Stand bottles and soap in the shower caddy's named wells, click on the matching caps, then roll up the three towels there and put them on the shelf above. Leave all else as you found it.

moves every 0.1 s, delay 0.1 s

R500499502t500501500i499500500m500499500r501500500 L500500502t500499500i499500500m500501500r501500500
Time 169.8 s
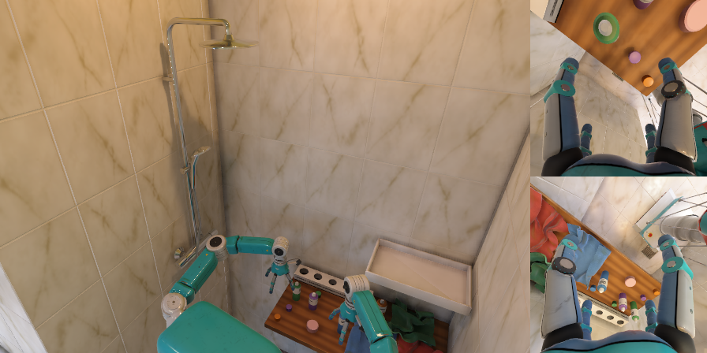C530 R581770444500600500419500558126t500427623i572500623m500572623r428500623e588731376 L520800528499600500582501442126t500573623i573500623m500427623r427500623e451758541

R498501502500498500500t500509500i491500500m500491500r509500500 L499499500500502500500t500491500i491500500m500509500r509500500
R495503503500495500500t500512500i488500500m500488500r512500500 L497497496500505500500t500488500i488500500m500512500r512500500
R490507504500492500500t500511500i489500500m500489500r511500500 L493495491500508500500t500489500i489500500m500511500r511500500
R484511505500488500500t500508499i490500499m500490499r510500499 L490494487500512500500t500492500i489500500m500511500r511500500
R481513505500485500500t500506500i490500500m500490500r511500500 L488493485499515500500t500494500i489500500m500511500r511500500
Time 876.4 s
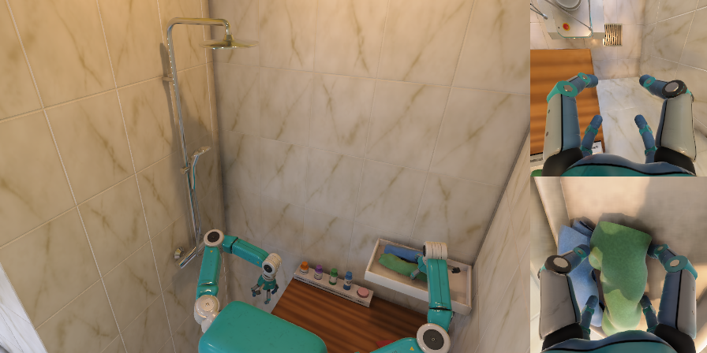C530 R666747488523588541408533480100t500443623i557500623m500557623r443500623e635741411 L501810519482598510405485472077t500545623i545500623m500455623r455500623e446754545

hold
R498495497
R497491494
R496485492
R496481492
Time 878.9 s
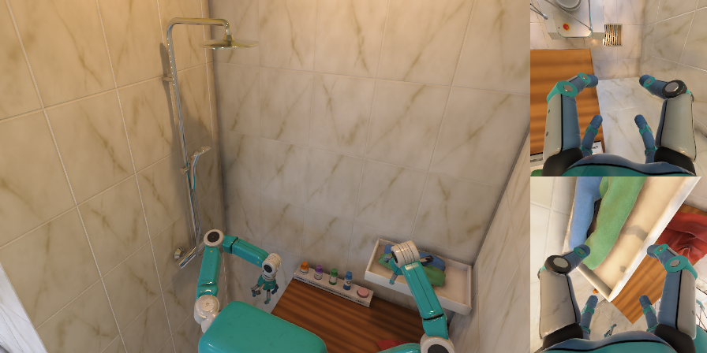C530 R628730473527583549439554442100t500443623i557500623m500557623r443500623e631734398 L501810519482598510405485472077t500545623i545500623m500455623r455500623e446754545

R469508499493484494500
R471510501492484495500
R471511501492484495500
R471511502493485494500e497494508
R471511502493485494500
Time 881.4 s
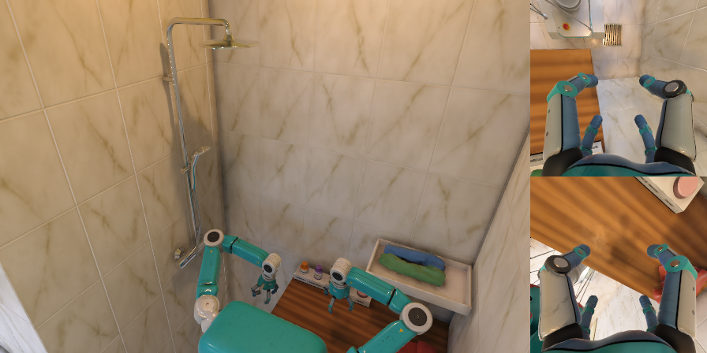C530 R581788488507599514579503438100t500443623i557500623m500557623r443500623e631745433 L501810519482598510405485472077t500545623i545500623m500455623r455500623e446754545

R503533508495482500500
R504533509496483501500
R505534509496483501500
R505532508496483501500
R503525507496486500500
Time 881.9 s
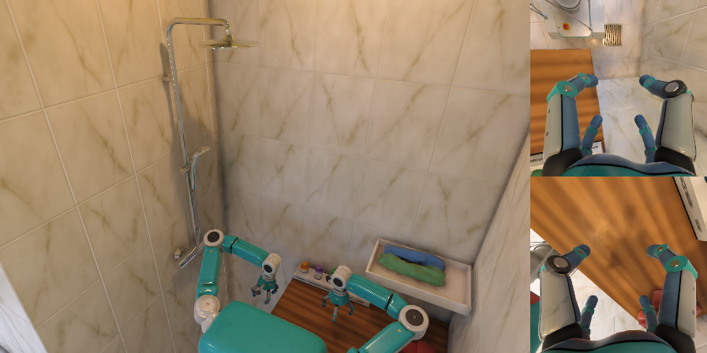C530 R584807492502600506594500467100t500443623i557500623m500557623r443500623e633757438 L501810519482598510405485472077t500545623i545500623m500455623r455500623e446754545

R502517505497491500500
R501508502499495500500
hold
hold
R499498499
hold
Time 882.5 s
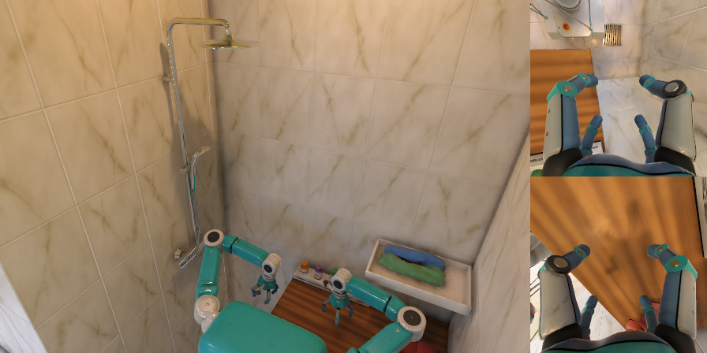C530 R585812494502600503597499476100t500443623i557500623m500557623r443500623e633760440 L501810519482598510405485472077t500545623i545500623m500455623r455500623e446754545

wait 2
Re502513502
Re503526505
Re502530506 Le500500500
Re500528506
Re498528507
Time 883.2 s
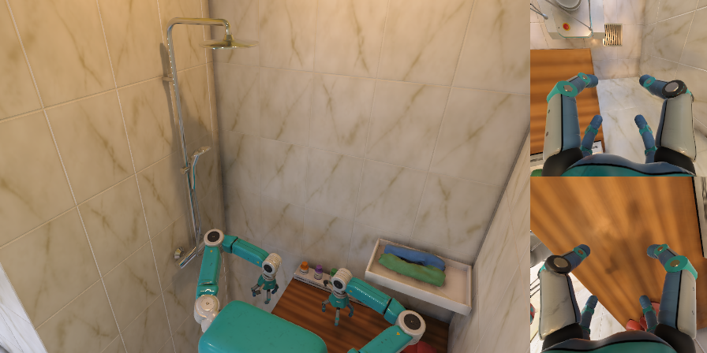C530 R585812494502600503597499476100t500443623i557500623m500557623r443500623e634772442 L501810519482598510405485472077t500545623i545500623m500455623r455500623e446754545

Re498521505
hold
hold
R500498499t500502500i499500500m500499500r501500500
R505500497501502499500t500511500i490500500m500491500r510500500e504494493
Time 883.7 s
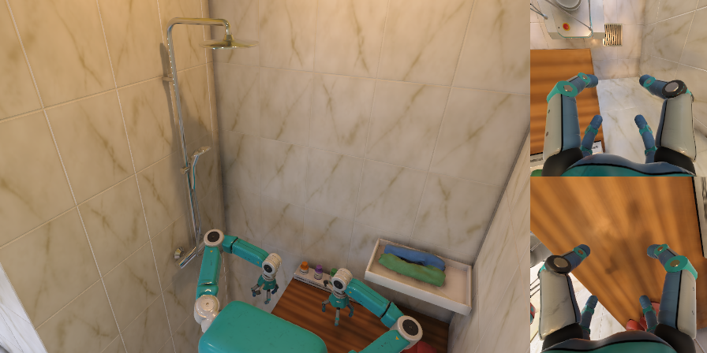C530 R585812494502600503597499476100t500443623i557500623m500557623r443500623e633777443 L501810519482598510405485472077t500545623i545500623m500455623r455500623e446753545

R512503495501504499500t500513500i487500500m500488500r512500500e507491487
R520505491501506498500i487500500m500488500r512500500e510494481
R526507488500507498500i488500500m500488500r512500500
R529508487500508497500t500502500i489500500m500488500r512500500
R530509488501509497500t500503500i495500500m500495500r505500500
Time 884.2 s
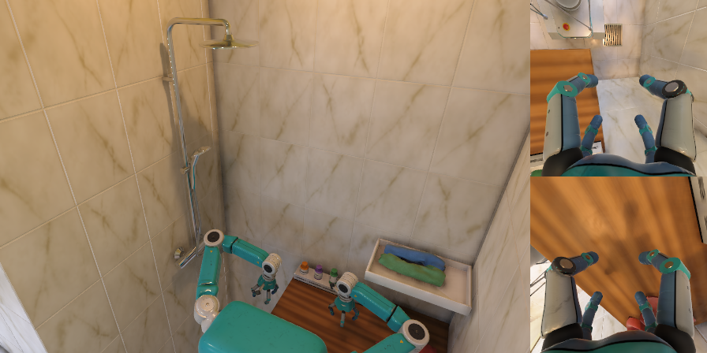C530 R594815490505600504594496467072t500456623i541500623m500542623r458500623e638775433 L501810519482598510405485472077t500545623i545500623m500455623r455500623e446754545

R529509488501509497500t500509500i495500500m500495500r505500500
R530509488501509497500t500505500m500497500
R530509487501508497500t500505500
R529508487501508497500i496500499m500495499r504500499
R529507487501508496500t500507499i491500498m500490498r510500498
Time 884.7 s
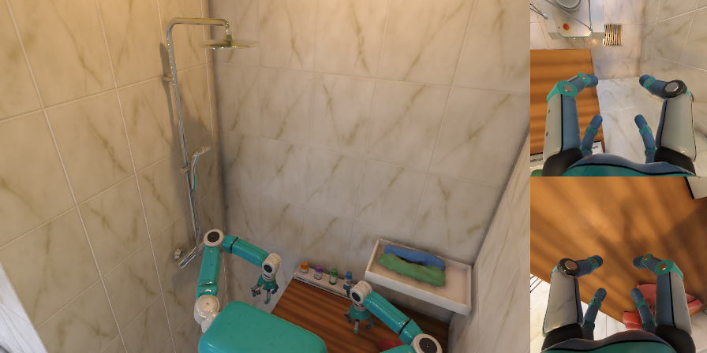C530 R611821483511599504587492452058t500463623i535500623m500535623r465500623e643776419 L501810519482598510405485472077t500545623i545500623m500455623r455500623e446754545

R530507487501507496500t500502500i498500500m500497500r502500500
R530507487501506496500i503500501m500503501r498500501
R528506487501506496500m500505501r495500501
R522504489500505497500t500499500
R515502493500503498500
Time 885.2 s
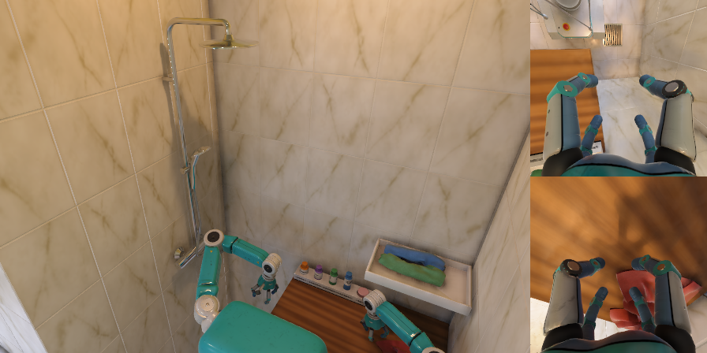C530 R626825476519598503580487441054t500466623i534500623m500533623r467500623e644774407 L501810519482598510405485472077t500545623i545500623m500455623r455500623e446754545

R508500496
R503499498500501499500
hold
hold
R501498497498499499500
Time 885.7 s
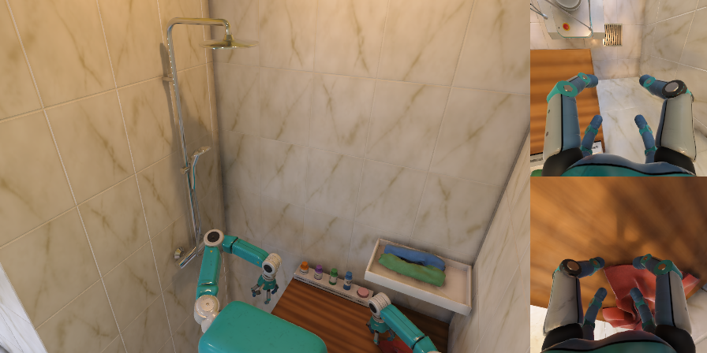C530 R630826474521598503578485439055t500466623i534500623m500534623r466500623e644774406 L501810519482598510405485472077t500545623i545500623m500455623r455500623e446754545

R503498495496498497500
R507498492493496495500
R509498489490496494500
R510498488489496494500
R510499488489495493500
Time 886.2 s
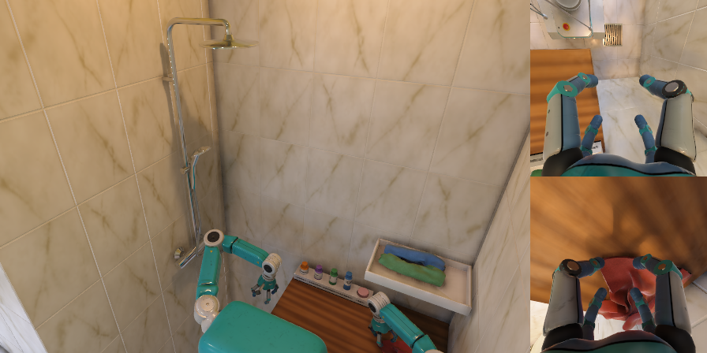C530 R633825470528596492580473446055t500466623i534500623m500534623r466500623e644774408 L501810519482598510405485472077t500545623i545500623m500455623r455500623e446753545

R509501490490496494500
R507505491492497495500
R505510494495498496500
R502513496
R501511498499500499500
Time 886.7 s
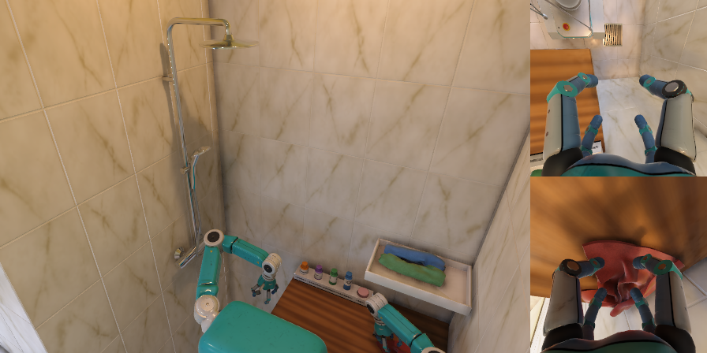C530 R637829466537591480579458456055t500466623i534500623m500534623r466500623e644776409 L501810519482598510405485472077t500545623i545500623m500455623r455500623e446754545

R500507499
R500503500
hold
R500500499
hold
R500499500
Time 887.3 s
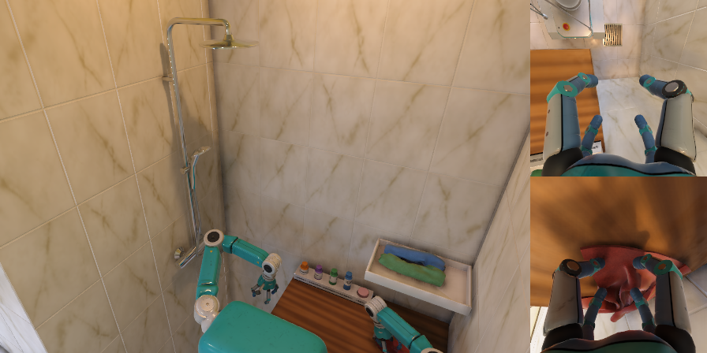C530 R637832466537591480579458456054t500466623i534500623m500534623r466500623e644777410 L501810519482598510405485472077t500545623i545500623m500455623r455500623e446753545

R500499504t500498501
R500500510
R501500518e498501517
R500499523501500501500e497497520
R498499526e496496522
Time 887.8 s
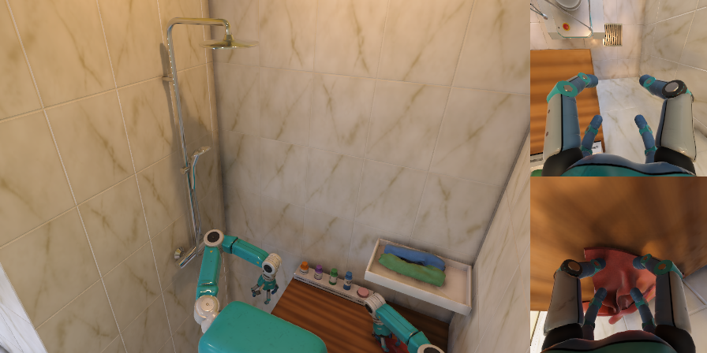C530 R638832472536591480580459456053t500467623i534500623m500534623r466500623e643777416 L501810519482598510405485472077t500545623i545500623m500455623r455500623e446754545

R495499526501500501500t500496500e494499526
R490500524501500502500t500496500
R486500522501500502500
R483500521502499502500e493499522
R482499519502499502500t500496501e493494520
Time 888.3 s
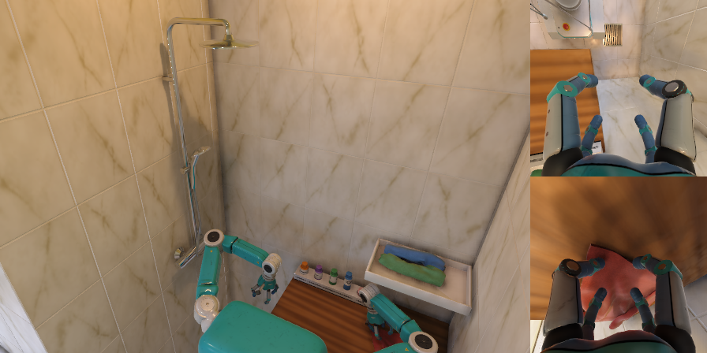C530 R633832486533593482581462455054t500467622i534500623m500534623r466500623e640777428 L501810519482598510405485472077t500545623i545500623m500455623r455500623e446753545

R481499518502500503500e493496518
R480500517
R478500516501500502500
R477500514
R477499513501500501500
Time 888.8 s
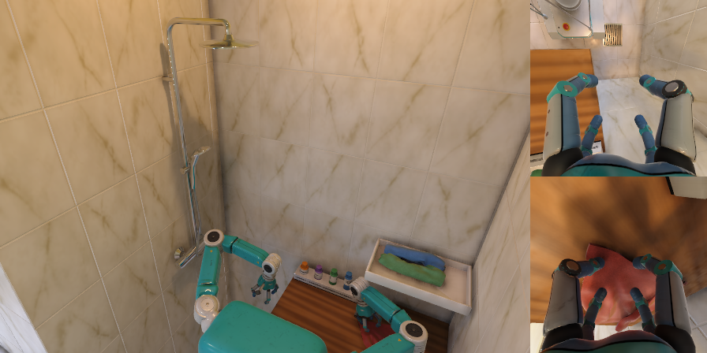C530 R622832495529594484582467454055t500466623i534500623m500534623r466500623e636777439 L501810519482598510405485472077t500545623i545500623m500455623r455500623e446753545

R477499512501500501500t500496501e490498518
R476500511501500501500e490493517
R476500511501500501500e490495516
R476499511
R476500512500500501500
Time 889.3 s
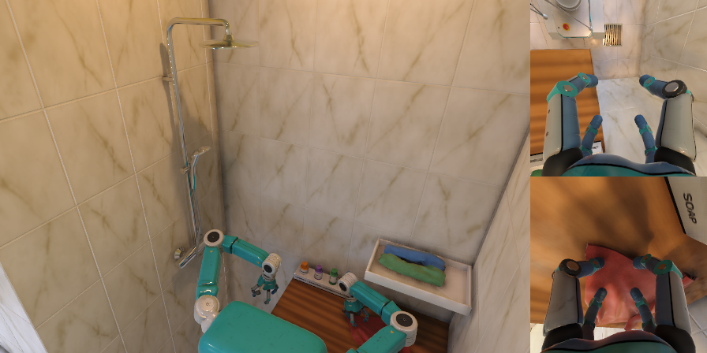C530 R608832503528595486583469454055t500465623i534500623m500534623r466500623e630775448 L501810519482598510405485472077t500545623i545500623m500455623r455500623e446754545

R476500512500500502500
R476500511t500497501
R476500511501500501500
R476499512501500501500
R476499512501500501500
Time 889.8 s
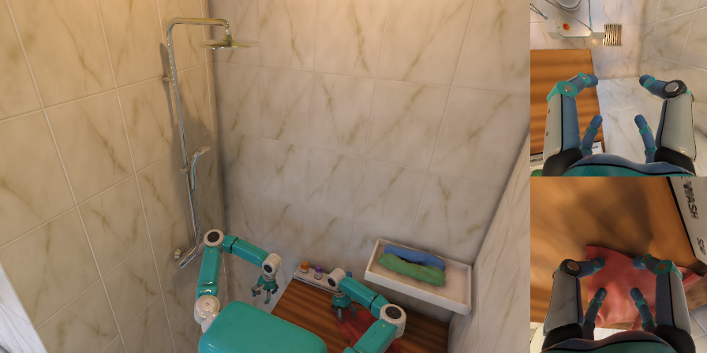C530 R595833510525596486584472453055t500465623i534500623m500534623r466500623e623777457 L501810519482598510405485472077t500545623i545500623m500455623r455500623e446754545

R476500512501500501500
R476500513
R477499513
R477499513500500501500
R477500514
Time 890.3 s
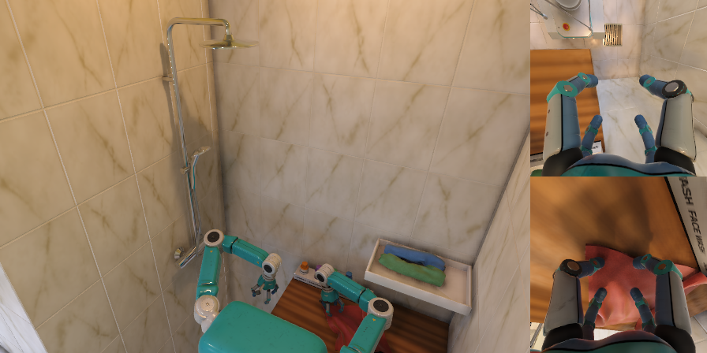C530 R584833517524596487584473453055t500466623i534500623m500534623r466500623e614777466 L501810519482598510405485472077t500545623i545500623m500455623r455500623e446754545

R477500514
R477500514501500500500
R477500514
R477500514t500496500
R477499513
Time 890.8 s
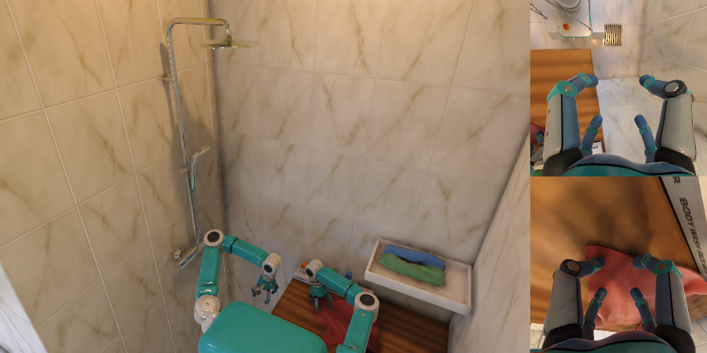C530 R572833525523597487584474453055t500466623i534500623m500534623r466500623e602778473 L501810519482598510405485472077t500545623i545500623m500455623r455500623e446754545

R477499513501499501500
R478500514
R478500514
R477499514
R477499513
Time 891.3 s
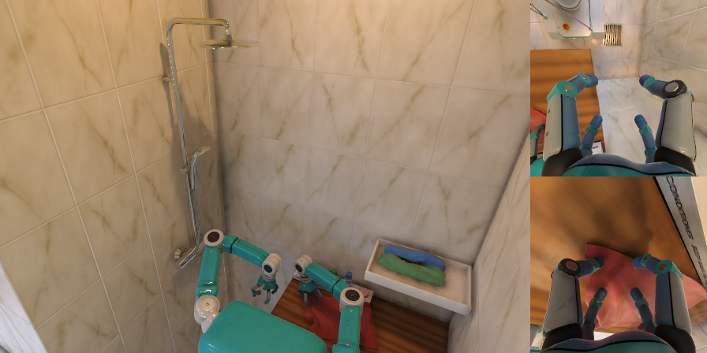C530 R560833533522597488585475453056t500465623i534500623m500534623r466500623e588778479 L501810519482598510405485472077t500545623i545500623m500455623r455500623e446754545

R482500510t500498501
R488500507
R494499503
hold
hold
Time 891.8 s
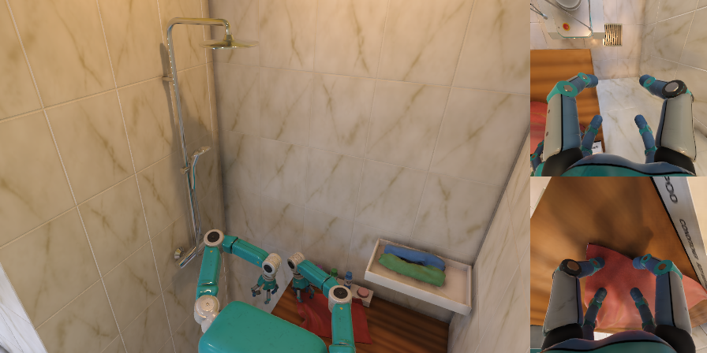C530 R554833536522597489585475453055t500466623i534500623m500534623r466500623e580778481 L501810519482598510405485472077t500545623i545500623m500455623r455500623e446754545

hold
R500500500 L504500497499500499500t500492500i492500500m500509500r508500500
L509501493498500497500t500488500i488500500m500512500r512500500
L515502489498500495500t500488500i488500500m500512500r512500500
L519503486497500494500t500488500i488500500m500512500r512500500
L521504485496500493500t500497499i496500499m500504499r504500499
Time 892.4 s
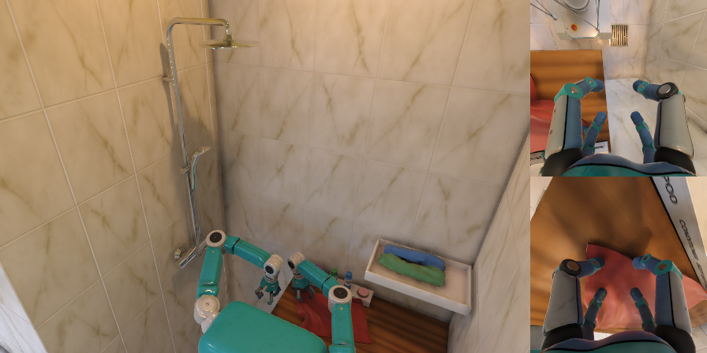C530 R554833536522597489585476453055t500466623i534500623m500534623r466500623e580778481 L507811515488599507404490473050t500532623i532500623m500468623r467500623e450755545

L522504485496500493500t500493498i489500497m500511497r511500497
L521505485496500493500t500499500i498500500m500501500r502500500
L521505485496500493500t500495499i493500499m500506499r507500499
R500499499500501500500 L521504485496499492500t500500501i501500501m500500501r500500501
L522504485496500492500t500498499i496500499m500504499r504500499e513506499
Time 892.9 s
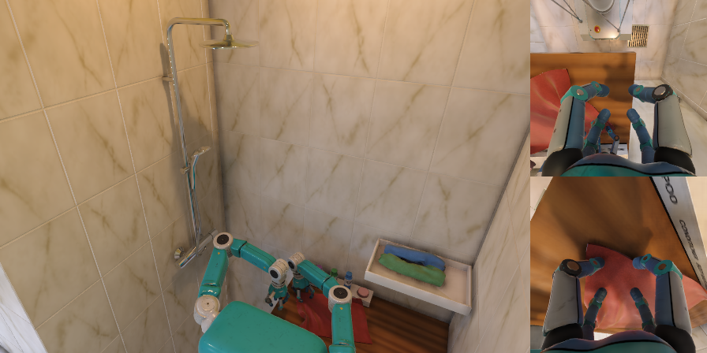C530 R554833536521597489585476453055t500466623i534500623m500534623r466500623e580778481 L519814506501600499404501473038t500526622i525500622m500475622r475500622e458760546

R500500499500500500500 L523506486496500493500t500493498i489500496m500511497r511500496e514507499
L523507488497500494500t500499500i499500500m500501500r501500500e515509499
L523508490497500494500t500496500i495500499m500505499r506500499e514510499
L522509491497500494500t500504502i507500503m500493503r493500503
L522509491497500494500i506500502
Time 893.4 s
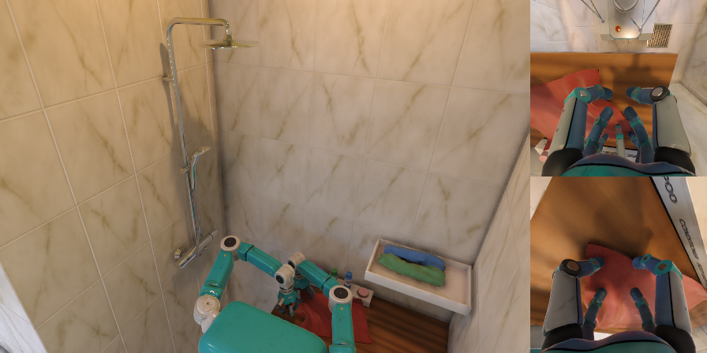C530 R554833536521597489585476453055t500466623i534500623m500534623r466500623e580778481 L532819500512599493404510472030t500523622i520500621m500479621r480500621e466764545

L523509490497500494500m500494502
L523509490497500494500
L523509491497500494500
L523509491497500493500r499500500
L521511492497500494500
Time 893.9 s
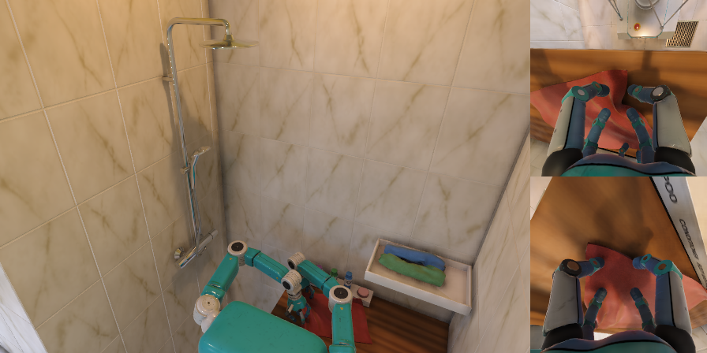C530 R554833536521597489585476453055t500466623i534500623m500534623r466500623e580778481 L546825495524596486406520471039t500526623i526500623m500474623r474500623e473771543

L515516494498500496500
L509521496
L504519498
L501513499
L500506499
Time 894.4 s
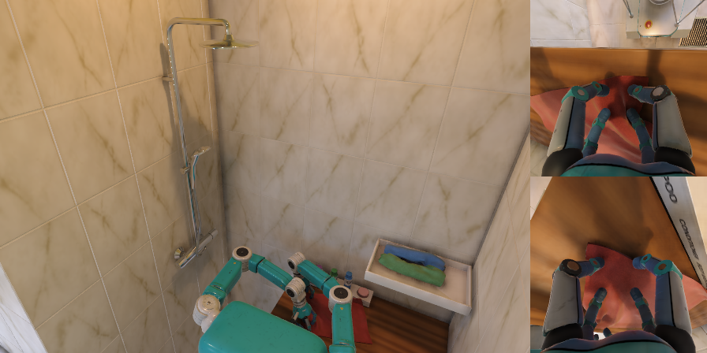C530 R554833536521597489585476453055t500466623i534500623m500534623r466500623e580778481 L550834493526595485407521471039t500526623i526500623m500474623r474500623e476778542

hold
Rt500497500
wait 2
R500499500 L497500500t500501500
L493500500r499500500
R499499501 L487500499500500501500t500502501
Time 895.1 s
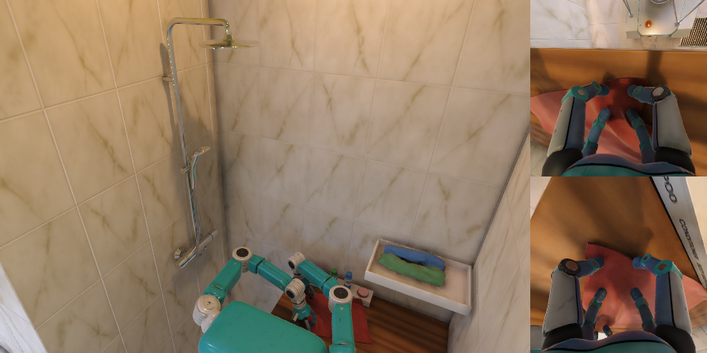C530 R554833536521597489585476453056t500465623i534500623m500534623r466500623e580778481 L549834493527595485407522471038t500525622i526500623m500474623r474500623e475778542

L483499499r498500501
R500499501t500498501 L481499500501500502500
R500499501 L481500500
R500499501 L482500501501500501500t500502501
R500500501 L481500502501500502500t500503501
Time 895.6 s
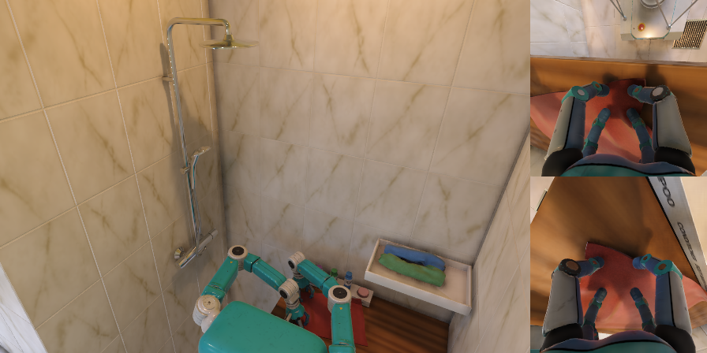C530 R554833537521597489585476453056t500465623i534500623m500534623r466500623e579778481 L540834494525596486406520471039t500526623i526500623m500474623r474500623e470777545

R499500501 L481500503
L482500504
R499500501 L482500506500500501500
Rt500498501 L482500506501500502500
R499499501 L482500506r498500501
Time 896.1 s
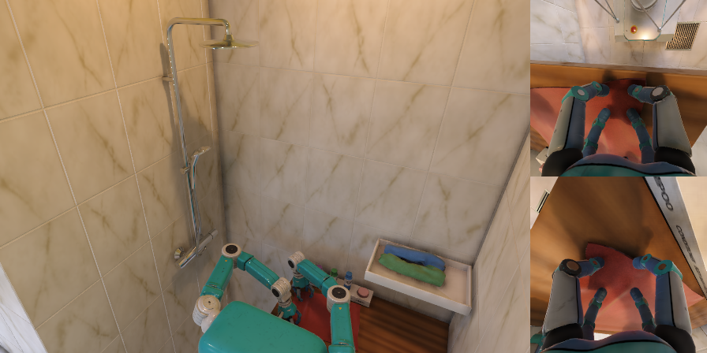C530 R554833538521597489585476453055t500466623i534500623m500534623r466500623e578778481 L531834496522597488406518472039t500526623i526500623m500474623r474500623e462776547

Rt500498501 L483500505
R499500500 L486500504500500501500
R499500500t500498500 L490500503
Lr498500500
Lt500503500
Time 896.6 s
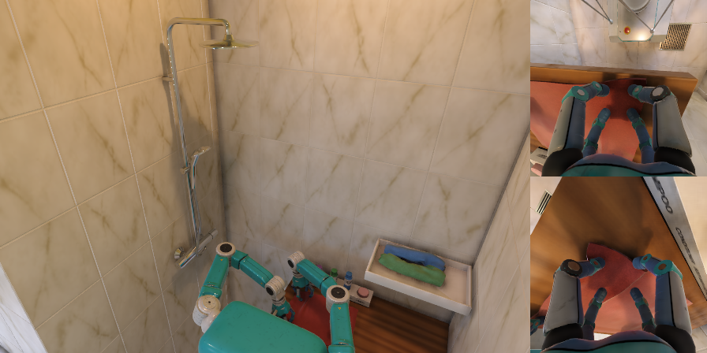C530 R554833538521597489585476453054t500466623i534500623m500534623r466500623e577778481 L525834499521597488406517472039t500527623i526500623m500474623r474500623e456776548

hold
hold
R500494498501503501500t500493500i504500500m500504500r496500500 Lt500503501
R501488497502506502500t500486500i509500500m500509500r491500500
R504482494504509503500i508500500r492500500 Lr498500501
R507479491505512504500t500496500 Lt500502501
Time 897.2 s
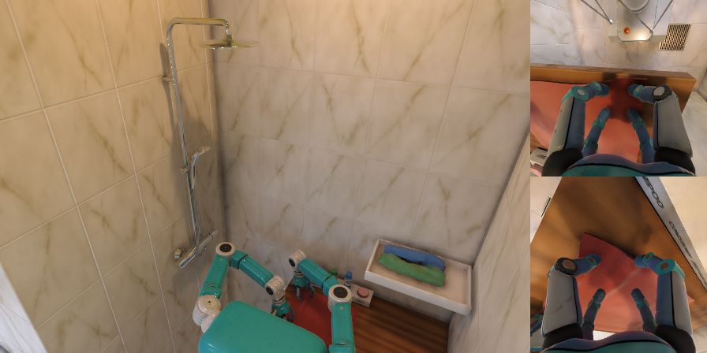C530 R555829537518598490581480446072t500455623i541500623m500541623r459500623e582776480 L525834499521597488406517472040t500527623i526500623m500474623r474500623e456776548

R513483485504513504500t500502500
R518490481503513503500
R521494478503513502500
R521495477503512502500
R521495477502512502500
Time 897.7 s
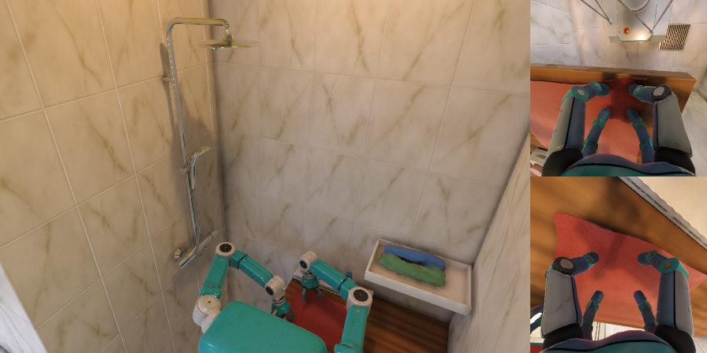C530 R565824526511599495565489425073t500457623i543500623m500543623r457500623e602775473 L525834499521597488406517472040t500527623i526500623m500474623r474500623e456776548

R521496478502512503500
R521497478502512503500 Lt500501501
R521498477502512502500
R520499477502510502500
R520500477501509502500
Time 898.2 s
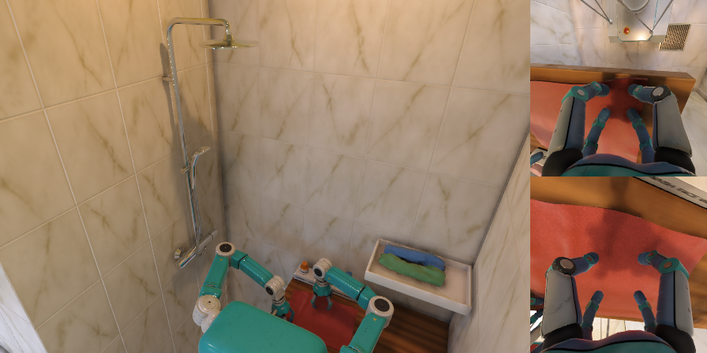C530 R575823515506600498550495414073t500457623i543500623m500543623r457500623e618776462 L525834499521597488406517472039t500527623i526500623m500474623r474500623e456776548

R520502477501508502500e524508477
R520503477501508502500 Le500497500
R520503477501508502500
R519503477501507502500
R519504476501507502500
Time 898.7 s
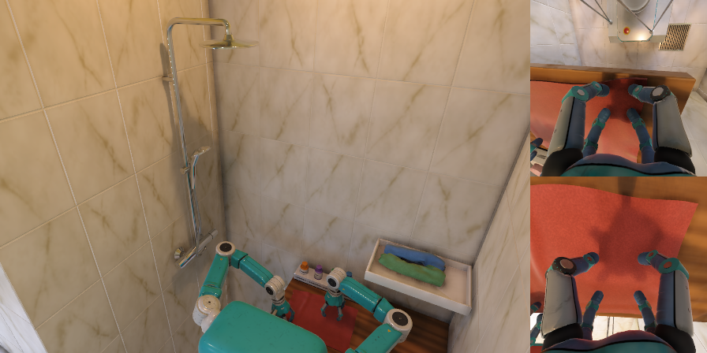C530 R585826503502600499537499407073t500457623i543500623m500543623r457500623e630778448 L525834499521597488406517472039t500527624i526500623m500474623r473500623e456775548

R519503477501508501500
R515502482500506501500
R510501488500504501500
R505500494 L499500500
R501499497
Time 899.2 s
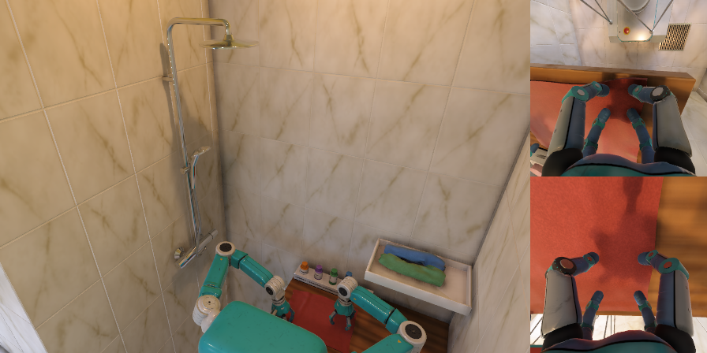C530 R592827494500600500528500404073t500457623i543500623m500543623r457500623e636779438 L525834499521597488406517472039t500527624i526500623m500474623r473500623e456775548

Lt500501500
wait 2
R500501500
R500504500 Lt500502500
R500508499
R499511499
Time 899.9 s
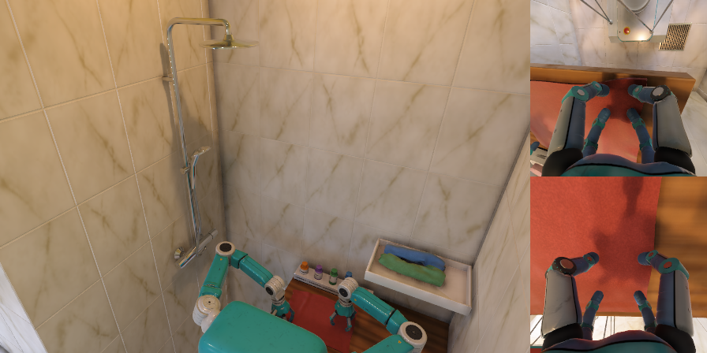C530 R592829495500600500528500404073t500457623i543500623m500543623r457500623e636780438 L525834499521597488406517472039t500527623i526500623m500474623r473500623e456775548

R499512499
R499511500
R499508500
R499505500
R500502499 Lt500501501
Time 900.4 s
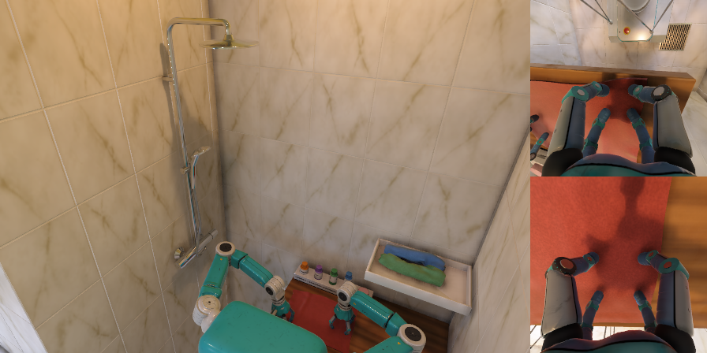C530 R592835495500600500528500404073t500457623i543500623m500543623r457500623e636783438 L525834499521597488406517472040t500527623i526500623m500474623r474500623e456775548

R500500499
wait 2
R500500498500501500500
R500500496500502500500
R499500493500503500500
R499500491500503500500
